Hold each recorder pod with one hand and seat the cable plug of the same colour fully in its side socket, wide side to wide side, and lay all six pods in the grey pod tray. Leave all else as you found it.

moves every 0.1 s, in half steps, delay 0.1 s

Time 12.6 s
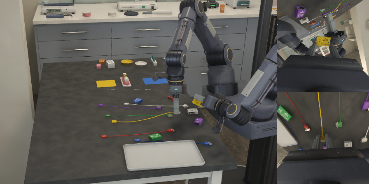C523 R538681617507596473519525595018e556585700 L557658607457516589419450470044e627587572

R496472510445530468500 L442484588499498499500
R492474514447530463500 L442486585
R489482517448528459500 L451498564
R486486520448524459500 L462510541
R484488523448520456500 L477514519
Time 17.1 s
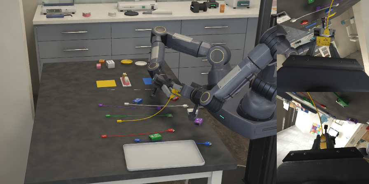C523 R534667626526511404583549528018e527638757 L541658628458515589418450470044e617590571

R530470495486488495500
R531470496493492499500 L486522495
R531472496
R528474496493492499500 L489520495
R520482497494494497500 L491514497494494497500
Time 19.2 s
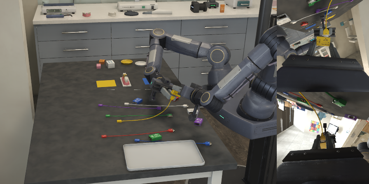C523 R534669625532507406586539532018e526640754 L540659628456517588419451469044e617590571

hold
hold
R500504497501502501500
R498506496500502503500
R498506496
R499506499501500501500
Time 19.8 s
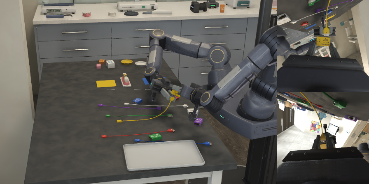C523 R534670624531507405586540532018e525641753 L540659628457517589419451470044e616590571

R500504500
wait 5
R503498500
L501498499
hold
hold
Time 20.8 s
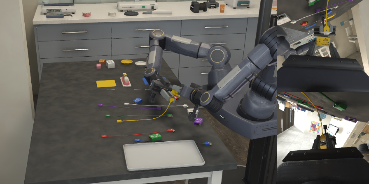C523 R533670624531508405586540532018e525641753 L540659628457517589419451470044e616590571

hold
R503496503501502501500
R503492506503502500500
R504490507503502500500
R504490504
R504492501 L501500501
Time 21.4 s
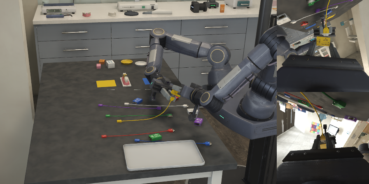C523 R534669625530510405586539532018e526638754 L540659628457517589419451470044e616590571

R504494501
R504494504
R502494507
R502494510
R502496510
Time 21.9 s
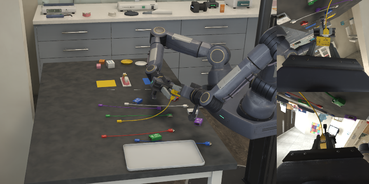C523 R534668625530510405586539531018e527637755 L540659628457516589419450470045e616590571

R504498504
R508498500 L500504494
R513500498499496501500 L500502494496498499500
R514500500499494504500 L498502496496500499500
R513498501497492509500
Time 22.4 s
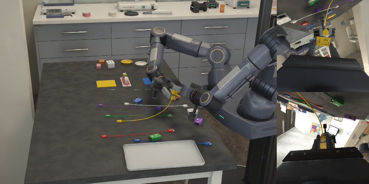C523 R535669625530510405586540532018e526638755 L541659628458517589418451471044e616590572

R511496502496492513500 L497500497497500503500
R510492501493496513500 L496502496499496501500
R508488500492500509500 L494502497500492500500
R506486500490500505500 L493504496501490501500
R507484498493500502500 L494506497500492500500
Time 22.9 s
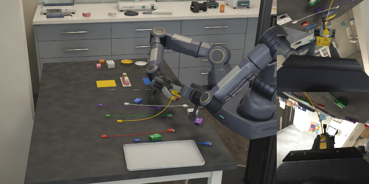C523 R534668625529510405583548530018e526640755 L541659628457517589419451469044e617590571

R508484500497496500500 L494508495496496499500
R513482501500492500500 L496510496493500496500
R516482501501494501500 L496512496
R520480502 L494514495
R521478501491494497500 L494514495494496497500
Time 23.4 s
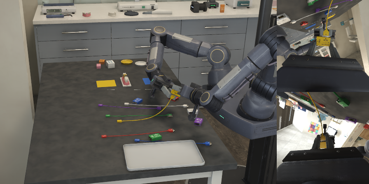C523 R534667625529513405582548531018e527636755 L540659628457516589419450470044e616590571

R521478498484488496500 L494516495493494496500
R520480499487490496500
R518480501496494499500 L493516493
R518480501499496499500 L493514493
R517484499 L494512495
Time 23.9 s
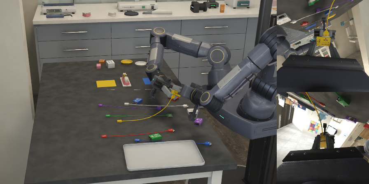C523 R535667625530511405581549531018e527637755 L540659628457516589419450470044e616590571

R508492500497498497500 L497506497497496500500
R501500501499500499500 L501500501499500501500
R499500501
R500500503
hold
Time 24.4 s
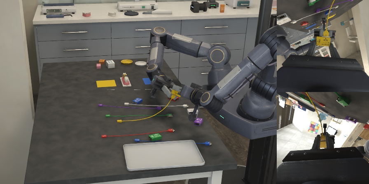C523 R535667625530510405581549531018e527638755 L540659628457517589419450470044e616590571

R501498501
hold
hold
R501498501500500500514
hold
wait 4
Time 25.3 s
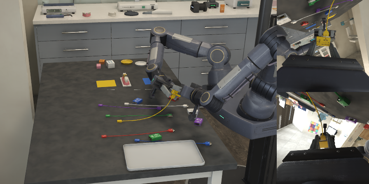C523 R535667625530511405581549531032e527637755 L540659628457517589419450470044e616590571

R499498507
R495498520
R491496533507504496500 L495500487493500504500
R489494541518508490500 L486502465479500511500
R491498541531514485500 L477506440462500517500
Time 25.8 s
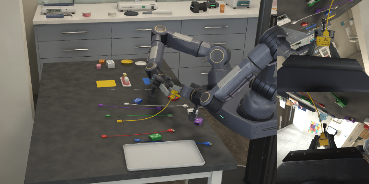C523 R533667630528513405583546531032e530631759 L539660626457519588420447472044e617589572

R493508540542520479500 L468508415447502521500
R500520533547526473500 L460510399439508525500
R504530523550532473500 L456512390433512525500
R507536513547534476500 L454514385431516523500
R509538508542534479500 L455512387431520521500
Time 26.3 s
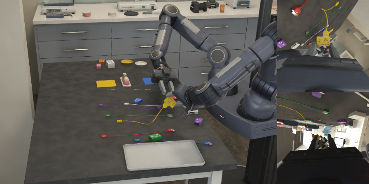C523 R532672638514546412596515523032e543600752 L529662601454552572433426511044e617586575

R506534505535530483500 L454512388430524516500
R504528498524522489500 L454512388430528514500
R503522494514514494500 L454514388431532509500
R503518494507506498500 L456518390434534506500
R503512497 L456522390434538501500
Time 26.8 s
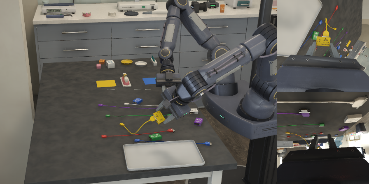C523 R533680638503564423600500503032e547591740 L517666570460583540453445569044e606590576

R501510499 L457526391435540496500
R503506500 L459534398436540492500
R503504500 L465546412442538489500
R503500500 L475550439456530489500
L488550472477518492500
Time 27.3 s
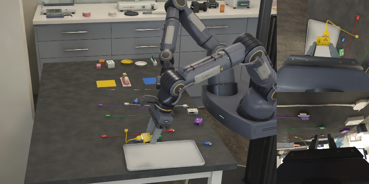C523 R533682637503564424600500503032e546592739 L506675544473596501483494598044e589601576

L498540496493506499500
L503528503
L503514503
hold
hold
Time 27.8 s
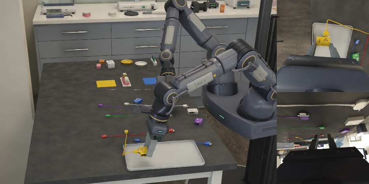C523 R533682637503564424600500503032e546592739 L505683542475597497487500599044e587603576

hold
hold
R502504486500498500491 L500510503
R502510472 L501520501
R502524466500498500500 L501530501499500499500
R503536470 L503530503
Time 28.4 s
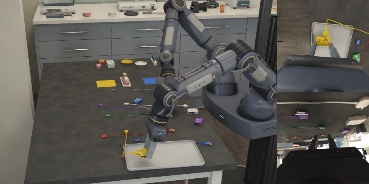C523 R533684633503565424600500504023e542595735 L505686542475597497487500599044e586604576

R504534484 L501524501
R501524496 L503518500
R501516501 L501510501
R501512501 L501506501
hold
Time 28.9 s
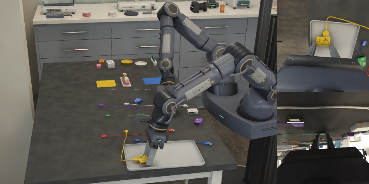C523 R533691630504565424600500505023e536602734 L505692542475597496487501599044e586606575

hold
hold
R501500501500500500477 L501502501500500500511
hold
hold
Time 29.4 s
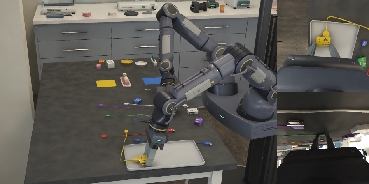C523 R533692630504565424600500505023e535602734 L505692542474597496487500599044e586606575

R501498501
L504498501
hold
hold
L501498501
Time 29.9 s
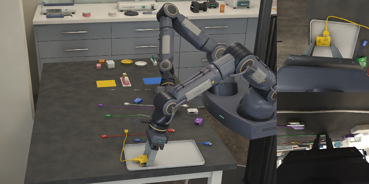C523 R533692630504565424600500505018e536602734 L505692542475597496487500599055e586606575

hold
hold
L501484501
L501466501500502500503
L501444501500510500500
L503436506501522499500
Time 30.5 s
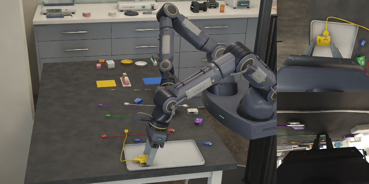C523 R533692630504565424600500505018e536602734 L505688542475597497489500599055e587604575

L509440525504542498500
L519454550506562500500
L526470571507572504500
L531486584509576505500
L532498582509572508500
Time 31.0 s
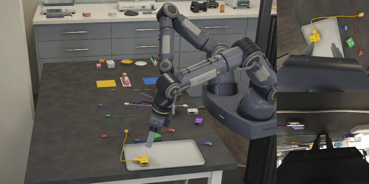C523 R533692630504565424600500505018e536602734 L509676553476596513537497593058e594599573

L531502584509572511500
L531502581509568514500
L526504577509564514500
L515510560507548513500
L504514545506532511500
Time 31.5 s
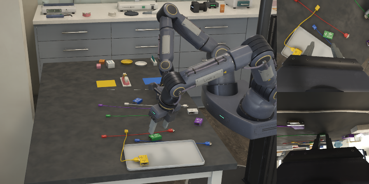C523 R533692630504565424600500505018e536602734 L516677574481592534585498553058e600598570

L499514527503516506500
L499512516501506501500
L496508510
L497504509
L497502506
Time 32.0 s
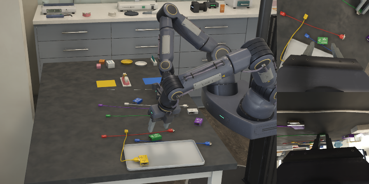C523 R533692630504565424600500505018e536602734 L516680580481591538590500543058e599600570

hold
hold
hold
L502512504500498500497
L499526507
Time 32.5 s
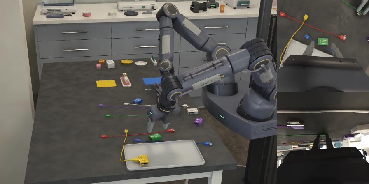C523 R533692630504565424600500505018e536602734 L515682580481591538590500544058e599600570

L499538510
L498542511
L498534511
L497522509
L500514506
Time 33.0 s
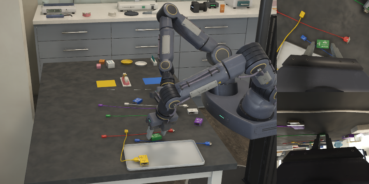C523 R533692630504565424600500505018e536602734 L514691583481591538590500544055e596604569

L500508503
L501504501
L501500501
hold
L501498501500500500460
L501498501500500500460
L501498501500500500460
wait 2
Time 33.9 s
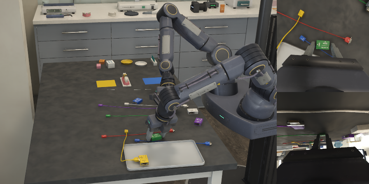C523 R533692630504565424600500505018e536602734 L514692583481591538590500544055e595604568

hold
L501498501500500500460
L501498501500500500490
L501498501500500500490
L501498501500500500490
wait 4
R501484501 L501482501
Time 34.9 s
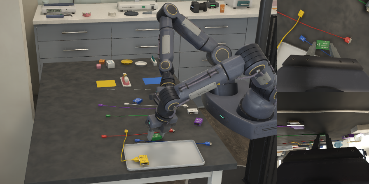C523 R533692630504565424600500505018e536602734 L514692583481591538590500544045e595604568

R501468501500498500500 L501464501500498500500
R501450501500492500500 L501436501497494500500
R499438499500482500500e542452487 L507418507497490497500
R490426488499462499500e530466476 L526408530496480496500
R477428475497446497500e502494460 L550412555493474493500
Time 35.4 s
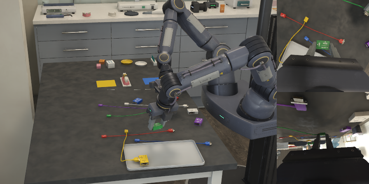C523 R532678629515564425598499519018e544592731 L516676585480592535586499552045e601595574

R462432464494436497500 L562418572491472495500
R456442459491436495500 L559436572494474495500
R456450453489440495500 L540456562496478496500
R463456454487448493500 L517474549497486497500
R478466460489458495500 L501486534499492499500
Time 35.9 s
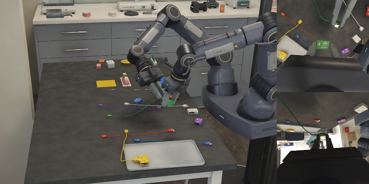C523 R521663618556557440574500568018e533605713 L528661602477594524573500569045e616580586

R498476468490472496500 L494496521
R511486477494486497500 L495500511
R512492484 L497500506
R510496493 L499498504
R507498496
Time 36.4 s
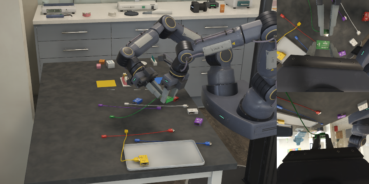C523 R522660612565554446564501577018e531611705 L526661605477594524572500570045e614580587

hold
R504498498
hold
hold
hold
